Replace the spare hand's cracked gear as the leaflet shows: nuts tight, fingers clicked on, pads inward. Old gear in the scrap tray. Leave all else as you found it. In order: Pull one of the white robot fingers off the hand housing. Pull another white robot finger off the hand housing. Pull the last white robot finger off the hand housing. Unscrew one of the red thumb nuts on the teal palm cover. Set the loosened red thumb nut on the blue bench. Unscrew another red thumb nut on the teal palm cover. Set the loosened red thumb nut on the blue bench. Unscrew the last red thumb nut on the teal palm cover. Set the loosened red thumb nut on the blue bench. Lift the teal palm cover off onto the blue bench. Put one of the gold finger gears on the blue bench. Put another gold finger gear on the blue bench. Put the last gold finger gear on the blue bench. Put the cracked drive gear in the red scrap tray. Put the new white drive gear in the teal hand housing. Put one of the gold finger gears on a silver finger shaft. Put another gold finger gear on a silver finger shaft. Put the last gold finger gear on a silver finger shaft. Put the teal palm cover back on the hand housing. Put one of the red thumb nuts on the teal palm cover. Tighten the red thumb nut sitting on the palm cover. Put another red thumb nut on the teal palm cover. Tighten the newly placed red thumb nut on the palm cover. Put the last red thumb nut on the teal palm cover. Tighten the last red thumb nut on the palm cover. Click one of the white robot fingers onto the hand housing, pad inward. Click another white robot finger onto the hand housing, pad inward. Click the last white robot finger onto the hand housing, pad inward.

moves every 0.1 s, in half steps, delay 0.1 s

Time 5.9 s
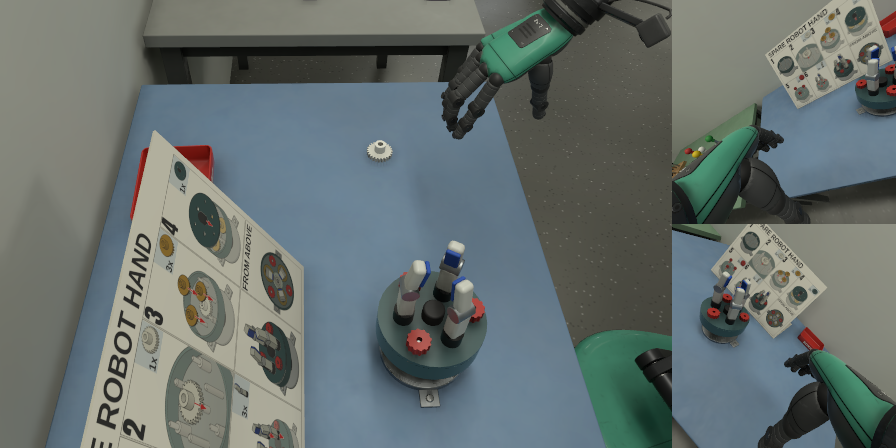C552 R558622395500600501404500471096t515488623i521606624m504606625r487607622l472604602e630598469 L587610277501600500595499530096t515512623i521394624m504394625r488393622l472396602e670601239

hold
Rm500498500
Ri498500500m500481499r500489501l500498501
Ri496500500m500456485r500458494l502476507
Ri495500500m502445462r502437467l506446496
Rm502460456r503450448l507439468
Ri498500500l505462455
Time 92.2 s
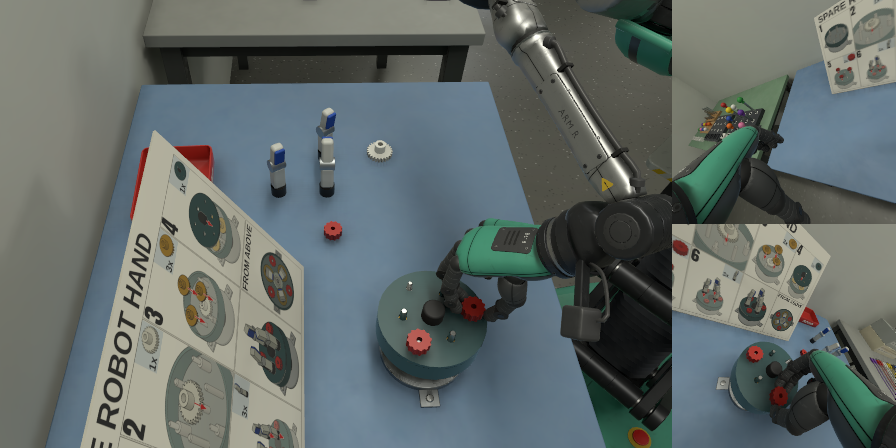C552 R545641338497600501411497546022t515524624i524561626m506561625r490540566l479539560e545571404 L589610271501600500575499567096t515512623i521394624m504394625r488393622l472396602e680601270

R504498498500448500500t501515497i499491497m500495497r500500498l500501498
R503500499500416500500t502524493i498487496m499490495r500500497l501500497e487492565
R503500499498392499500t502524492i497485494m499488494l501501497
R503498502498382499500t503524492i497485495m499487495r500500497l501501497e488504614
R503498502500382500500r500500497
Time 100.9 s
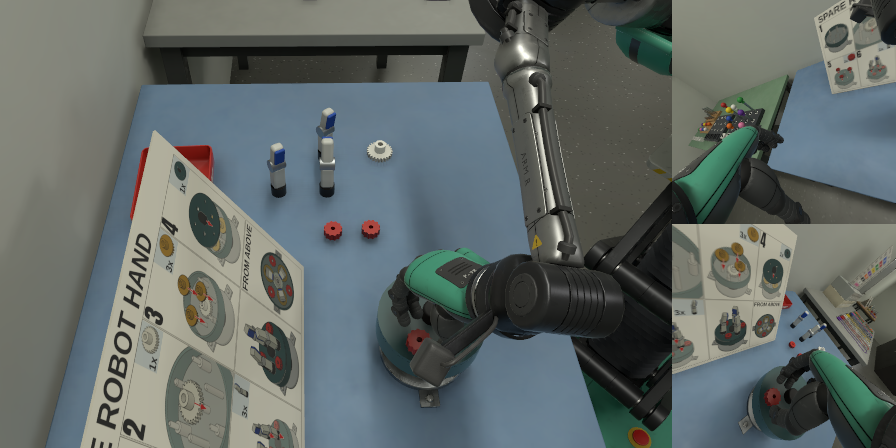C552 R529635327498600501447498585031t515524624i523570625m506570625r490540566l479539559e552572388 L589610271501600500575499567096t515512623i521394624m504394625r488393622l472396602e681601270

hold
R499508502
R499518502
R499526502
R500528500t500503500i500497500m500497500
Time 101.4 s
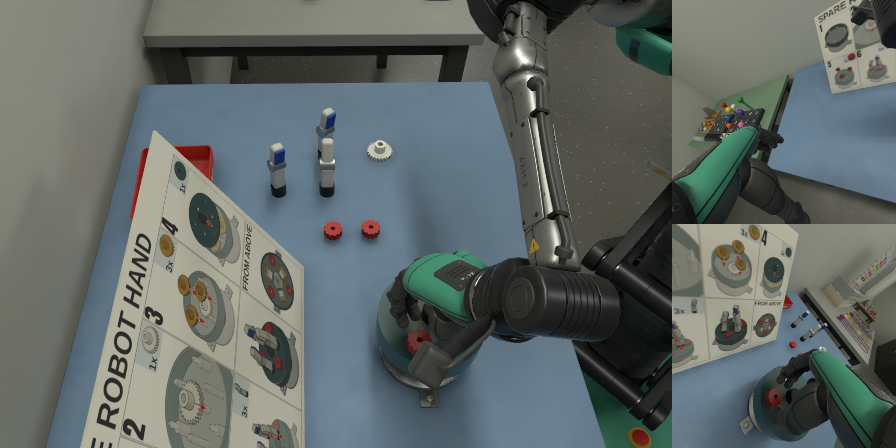C552 R529637327498600501447498585031t515524624i523570625m506570625r490540566l479539559e552573387 L589610271501600500575499567096t515512623i521394624m504394625r488393622l472396602e681601270

R500520500t500505500i500495500m500495500
Rt500505500i500495500m500495500
Rt500505500i500495500m500495500
Rt500504500i500495500m500495500
Rt500504499i500498499m500498499
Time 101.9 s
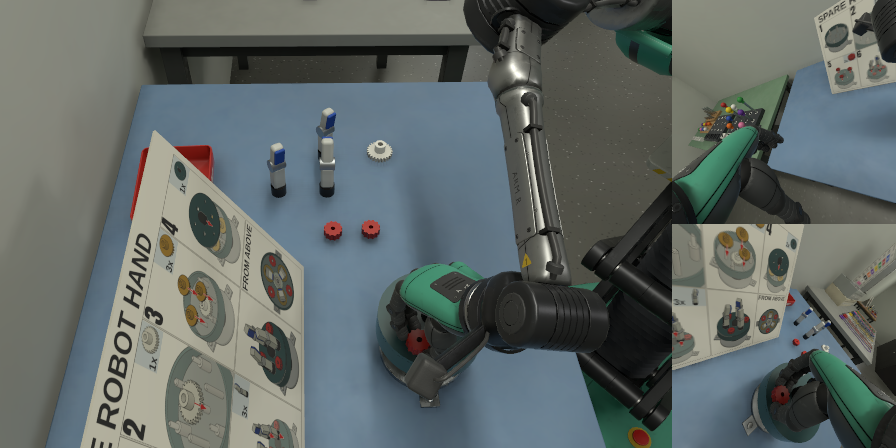C552 R529641327498600501447498585021t515528625i524564626m506564626r490540566l479539559e552575387 L589610271501600500575499567096t515512623i521394624m504394625r488393622l472396602e681601270

Rt501514496i499494498m500494497r500500498l500500498
R502500501500494500500t502523492i498490496m500490495r500500497
R502498501500472500500t502525491i498488496m499488495r500500497l501500497
R502498501500444500500t502525491i498487496m499487495r500500497e488474537
R501498503500414500500t501524491r500500497l501501498
R501498503500392500500m500488495r500500497l500500498e475466578
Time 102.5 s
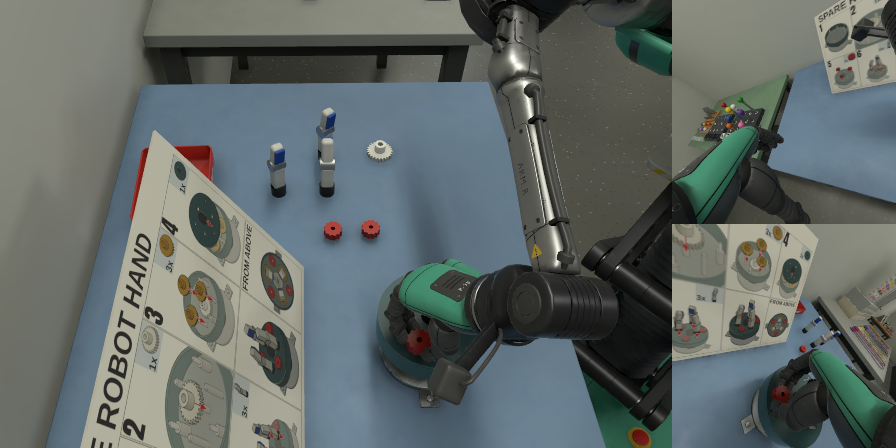C552 R529642327498600501430498571017t517531624i523562625m505563625r490540562l479539556e550572391 L589610271501600500575499567096t515512623i521394624m504394625r488393622l472396602e681601270

R501498503500384500500t500524491r500500497l500500498
R501498503500382500500e474482603
R500498504498382499500t499524491r500501497l500501498
R500498504498382499500e480510609
R500498504498388499500
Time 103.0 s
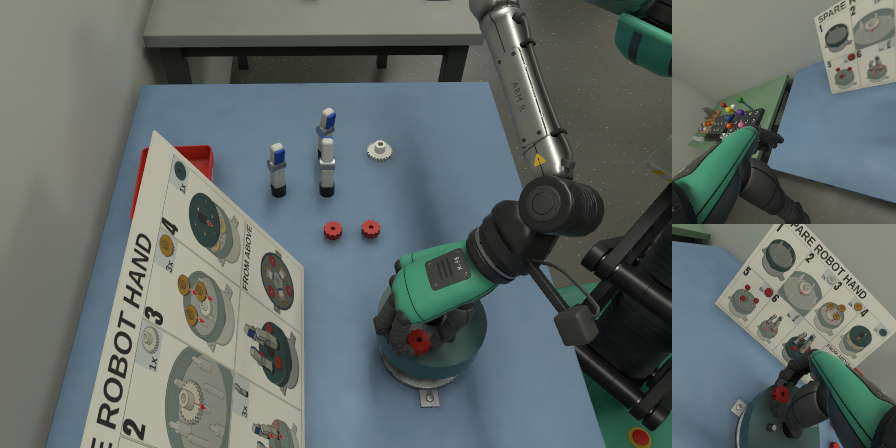C552 R529642327498600501401498485017t517531624i523562625m506563625r490540559l479540554e544567415 L589610271501600501575499566096t515512623i521394624m504394625r488393622l472396602e680601270

R500498504498396499500r499501499l500501498
R498498503498406499500e494526557
R498498503497416501500
R498498503497422501500t498523491r500502499
R496498502498424499500e490548508
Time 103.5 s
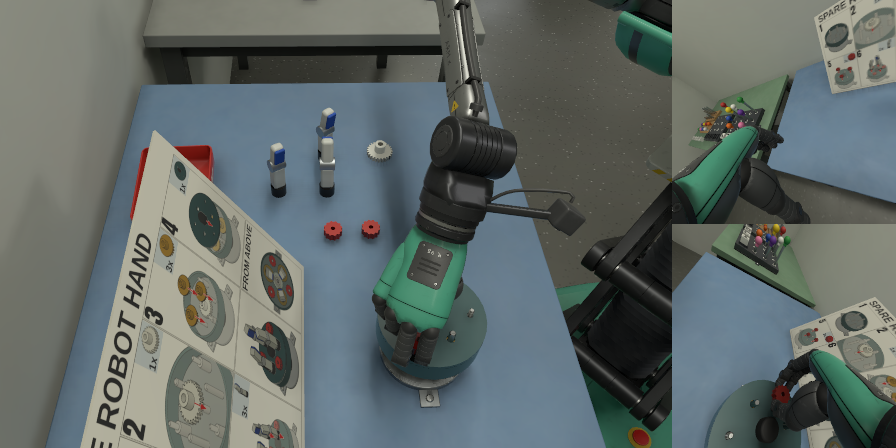C552 R530642327498600502463502407017t517531624i523562625m506564625r490541556l478542551e542573432 L589610271501600500575499567096t515512623i521394624m504394625r488393622l472396602e681601270

R495498501498422499500e487574499
R495498501500418500500e488578481
R495498501501410498500
R495498501501398498500
R496498500499388497500
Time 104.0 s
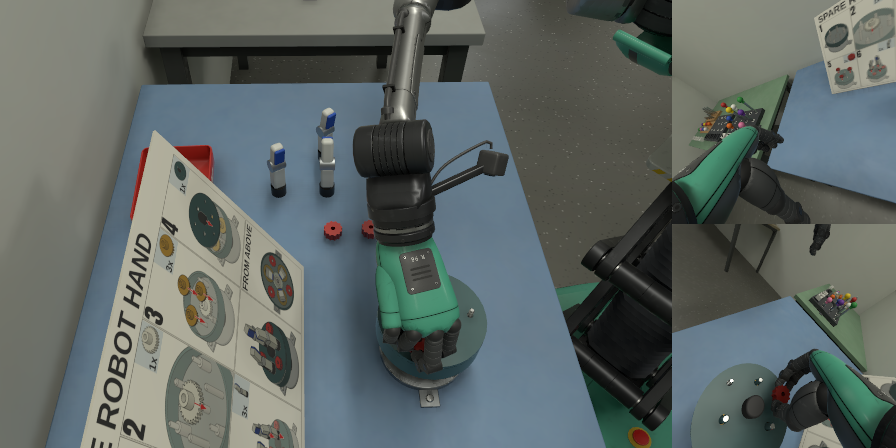C552 R530642327498600503539503408017t516531624i523562625m506564625r490543556l478542551e539589429 L589610271501600500575499567096t515512623i521394624m504394625r488393622l472396602e681601270

R496498500499384497500e513514380
R497498498499394497500
R497498498501412498500
R498498499500442500500t499512496i499494498m500493497
Rt500499500i500499500m500499500
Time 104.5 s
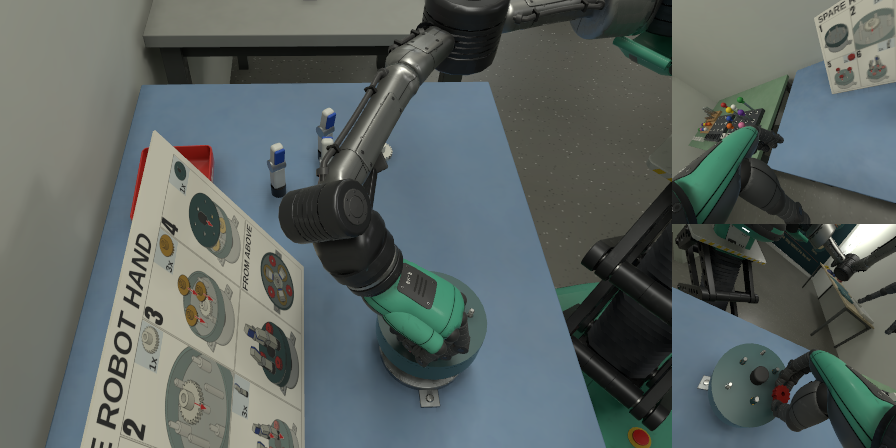C552 R530642328499600502598501480017t516531624i524563625m506564625r490543556l478542551e543593402 L589610271501600500575499567096t515512623i521394624m504394625r488393622l472396602e680601270

R498496499502510501500i500501500m500501500
R498492499502540501500t500499500i500501500m500502500e486492540
R500490500500572500500t500499500i500502500m500502500e474490582
R499486502500600500500t500498500i499502500m500502500e473490612
R500490504501614498500t499495500i499505499m500503500r500498504l500499503e481488619
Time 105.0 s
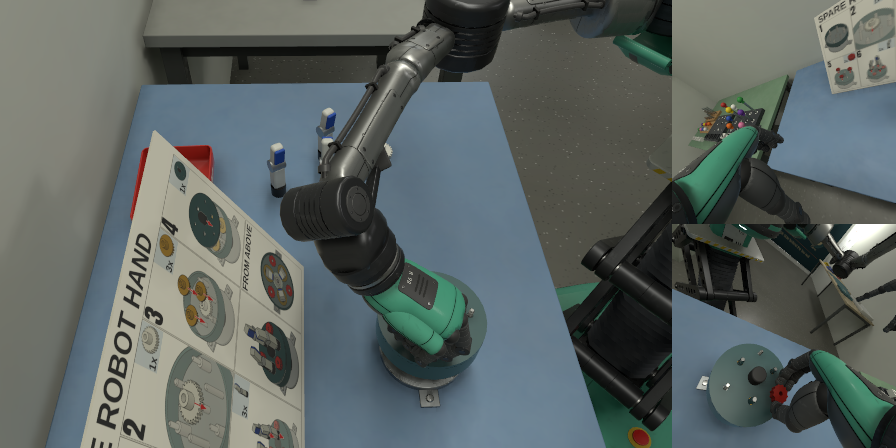C552 R529641327498600502593503463022t516529624i524566626m506566626r490543556l478542551e541592407 L589610271501600500575499567096t515512623i521394624m504394625r488393622l472396602e681601270

R501492503498616499500r500499504e492484612
R503496502498610499500r500498507l501498506e502470592
R503496499497598498500i501500500l500499504
R502498501497590498500r500500503l500500503
R502500501498586499500r500500502l500500502e507462523
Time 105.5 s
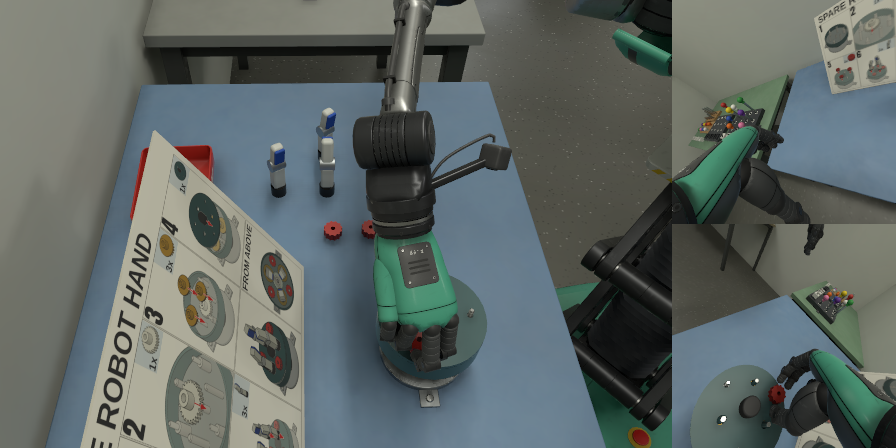C552 R529640328499600503519503402031t515524624i523570625m506569626r490541563l478539556e539586432 L589609271501600500575499567096t515512623i521394624m504394625r488393622l472396602e680601270

R500498500499586502500r500500502l501499502
R501498498499586502500l501500501e504466489
R500500500502590501500r500500502l501500501
R500500500502598501500l500500501e502472445
R499500497502606501500
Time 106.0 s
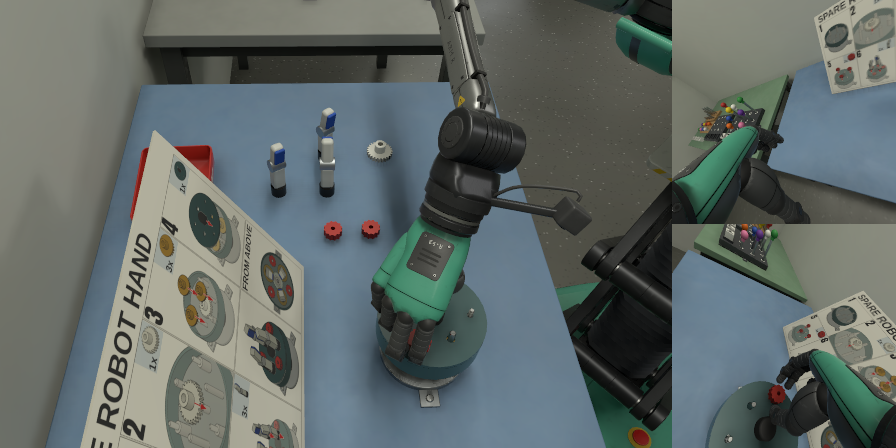C552 R529640328499600502441501419031t515524624i524570625m506569626r490541565l479539559e541577432 L589610271501600500575499567096t515512623i521394624m504394625r488393622l472396602e681601270

R499498497501614503500e509476403
R501498498502618501500
R500498500503620502500
R500502500504620500500e527508391
R501506498503620499500
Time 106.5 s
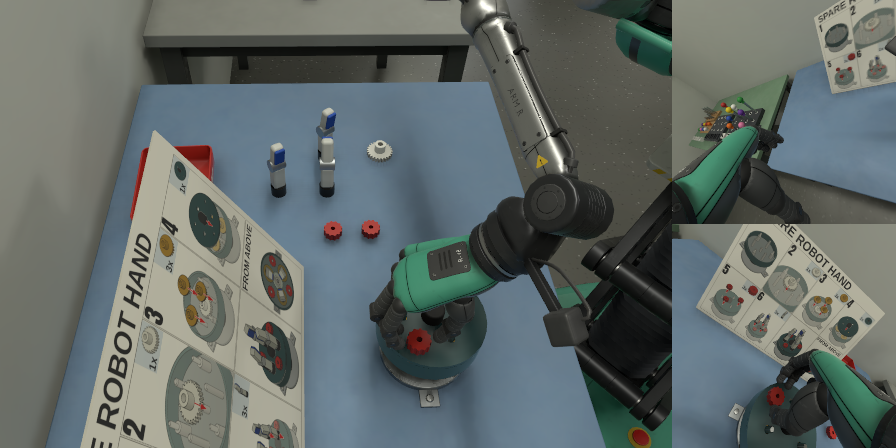C552 R529639327498600500401498511031t515524624i524570625m506569626r490541566l479539560e543573409 L589610271501600500575499567096t515512623i521394624m504394625r488393622l472396602e680601270

R503510499503608499500t500504500i500496500m501494499e538508409
R504510500503588499500e535504430
R503504499502558501500i500496500m500495500e525504454
R502504501503526499500t500501500i500496500m500496500
Rt500498500i500496500m500496500
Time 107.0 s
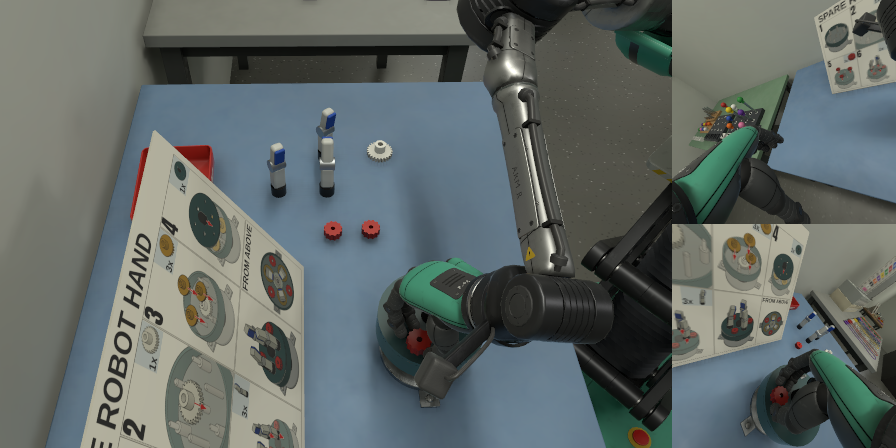C552 R529641327498600501444497583023t515527624i524566625m507564625r490541566l479539560e551576388 L589610271501600500575499567096t515512623i521394624m504394625r488393622l472396602e680601270

Ri500496500m500501500
Ri500496500
R503500499500484500500i500496500
R503500499498458499500t500504499i499499499m500497499
R501498498498428499500t501513497i498495498m500493497r500500498l500500498
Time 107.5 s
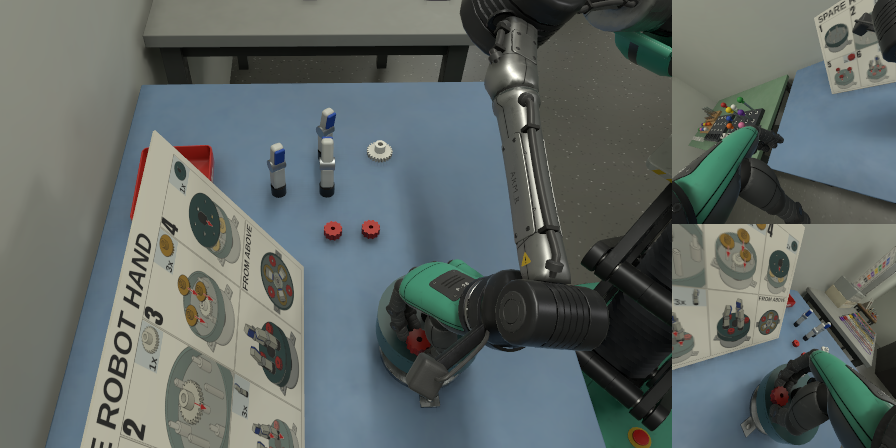C552 R529641327498600502443497582023t515525624i525562626m506564625r490541566l479539560e551576388 L589610271501600500575499567096t515512623i521394624m504394625r488393622l472396602e680601270

R503498499498402499500t502521494i498490496m499489496r500500497l501500497e474470571
R502498501499388502500t502523493i498487496m499488495
R502498501499382502500r500500497l501501497e474480596
R502498501498382499500t501522492i498487495m500488495r500500497
R501498503499382497500l500500498e479506611
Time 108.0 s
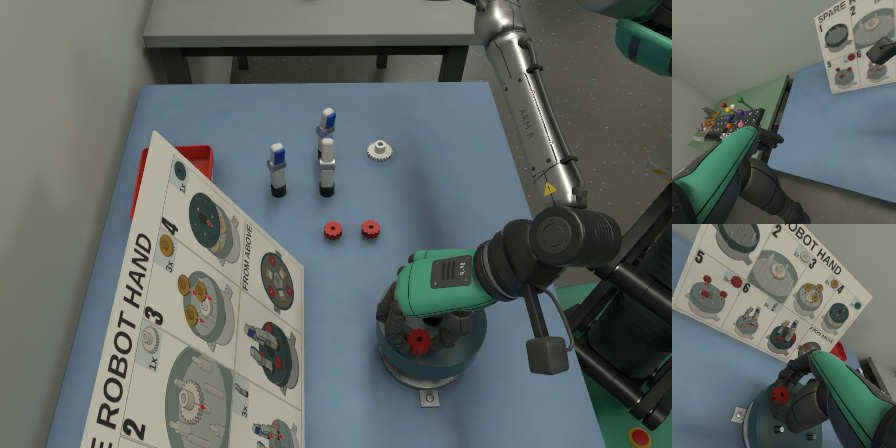C552 R529641327497600501400497507017t516529624i524561625m506561625r490541563l479539556e545570407 L589610271501600500575499567096t515512623i521394624m504394625r488393622l472396602e680601270

R501498503498386499500r500500497l500500498
R502498504498394499500e492518584
R501498503498402499500t501522493r500501497l500501498
R501498503498412499500
R501498503498420499500
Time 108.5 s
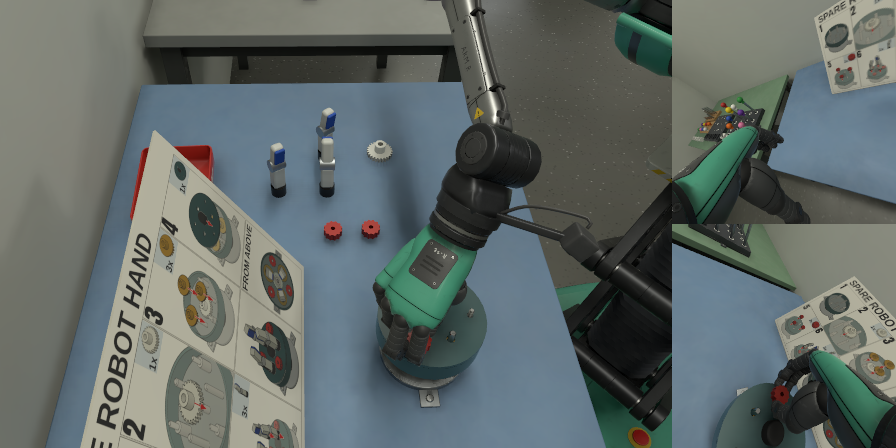C552 R529642327498600502442501418017t516530623i525562625m506562625r490541559l479540553e541573430 L589610271501600500575499567096t515512623i521394624m504394625r488393622l472396602e680601270

R499498502498424499500i497486495r499501498l500501499
R498498503498422499500e492546502
R498498503499420497500e489566487
R496498502501416498500e491578469
R496500502501402498500
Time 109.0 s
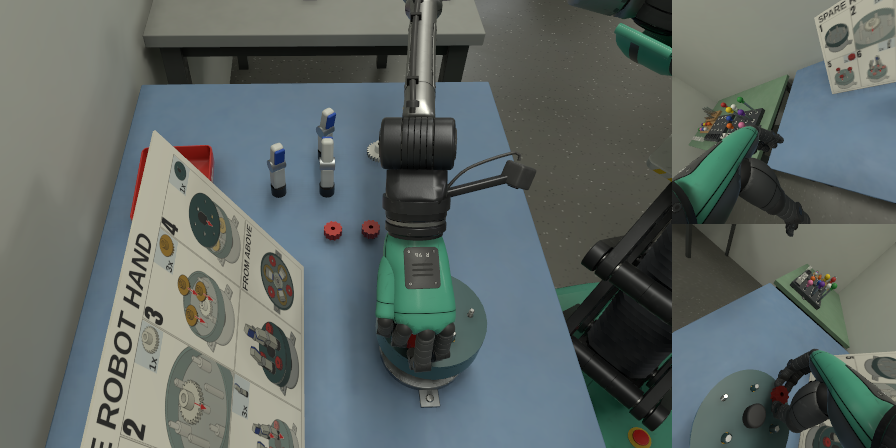C552 R530642327498600502515503401017t515530624i524562625m506562625r490542556l478541552e540584433 L589610271501600500575499567096t515512623i521394624m504394625r488393622l472396602e681601270

R496500502502390497500
R496498502502384497500
R496498502500386496500
R497498501500404496500e528494386
R499498502501430498500t500515495i498490497m500491496r500501499
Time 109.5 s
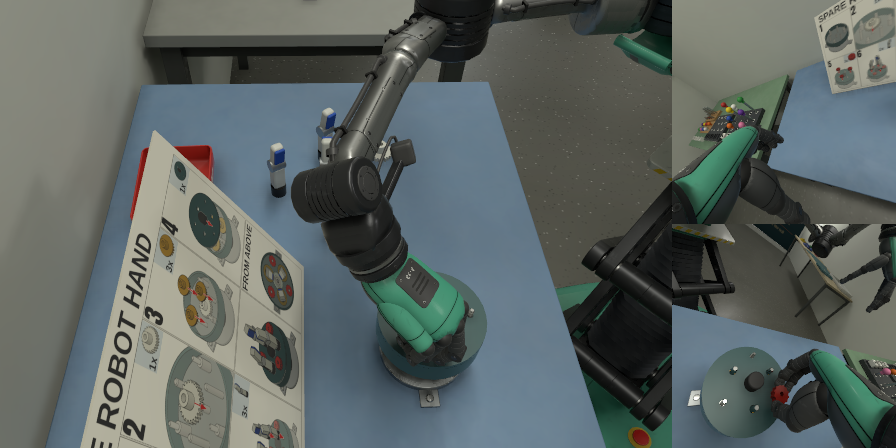C552 R530642327499600502591502459017t516530624i525562625m506562625r490542556l478541551e541594409 L589610271501600500575499567096t515512623i521394624m504394625r488393622l472396602e681601270

R499498502502462501500t500504499i499497499m500497499r500500499
R497498501503494499500t500499500i500501500m500501500r500499500
R498494503503530499500t500499500i500501500m500501500r500499500
R498490503502560501500t500498500i500501500m500501500e477494570
R498488503500590500500t500498500i500502500m500501500e472490602
